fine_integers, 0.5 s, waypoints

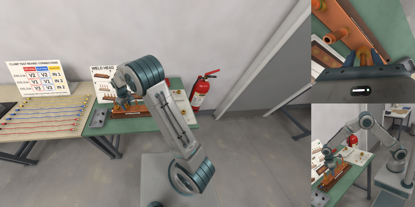R 495 340 73, 1 -1 -100, -84 55 -1, 47. Base. Head -2 50. Camera 1 148 678, 65 -3 -76, -4 -100 0
49531,34020,7252,-14936,27583,-133,4660,0,0,0,-425,8665

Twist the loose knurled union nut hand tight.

49546,34059,7296,-27367,15395,-51,4660,1,0,-2,-407,8663
